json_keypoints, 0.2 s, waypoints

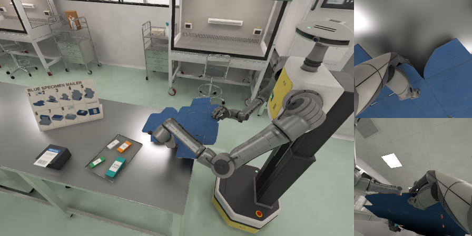R 404 -23 143, 56 81 -17, 28 1 96, 0, tips 18 44 134, 27 57 135, 6 58 136, -11 59 131. L 652 146 59, 2 -94 -35, 33 -32 89, 47, tips 14 -20 134, 25 -83 135, 6 -83 135, -11 -83 131. Base. Camera 427 873 894, 20 -72 -66, -96 -29 3
{"right": {"points": [337.4, -119.9, 163.8, 401.6, -22.7, 133.5, 407.3, -22.5, 152.7], "thumb": [17.5, 44.2, 134.0], "index": [26.5, 57.1, 134.8], "middle": [6.5, 57.8, 135.9], "ring": [-11.1, 59.0, 130.8]}, "left": {"points": [649.7, 258.7, 101.0, 662.8, 135.4, 88.8, 641.1, 157.0, 29.5], "thumb": [13.6, -20.1, 134.0], "index": [24.8, -82.9, 135.3], "middle": [6.4, -83.1, 135.3], "ring": [-11.3, -83.1, 131.3]}, "base": [0.0, 0.0, 0.000]}

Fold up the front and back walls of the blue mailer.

{"right": {"points": [337.4, -120.3, 163.9, 401.7, -23.0, 133.6, 407.3, -22.8, 152.8], "thumb": [18.5, 70.2, 122.0], "index": [22.2, 42.8, 128.2], "middle": [5.7, 48.4, 131.3], "ring": [-11.1, 57.3, 129.7]}, "left": {"points": [646.4, 241.4, 101.6, 656.7, 120.9, 82.2, 640.4, 136.9, 37.9], "thumb": [14.6, -34.8, 131.5], "index": [24.3, -73.7, 134.3], "middle": [6.4, -78.3, 134.7], "ring": [-11.3, -81.5, 131.3]}, "base": [0.0, 0.1, 0.000]}
